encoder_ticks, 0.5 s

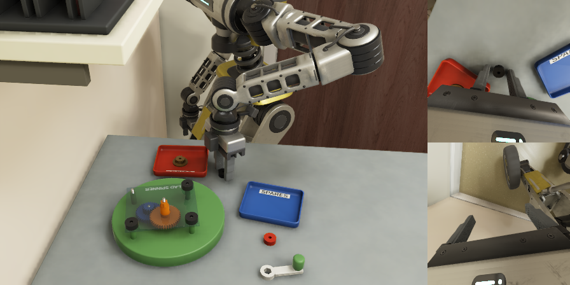R joints -42 9 -1 83 9 -41 0, 42 -271 459, 0 0 -100, 0 100 0, 110. L joints 55 104 -75 131 -97 70 30, 254 399 856, 0 0 -100, 0 100 0, 38. Torso joints 377. Base. Camera 660 1136 1532, -37 -73 -58, -89 45 0
1572,2153,2032,2990,2154,1584,2051,110,2671,3231,1192,3543,944,2844,2386,38,377,0,0,2048

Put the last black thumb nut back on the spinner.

1572,2153,2032,2990,2153,1584,2051,110,2670,3230,1191,3542,943,2842,2387,0,377,0,0,2048
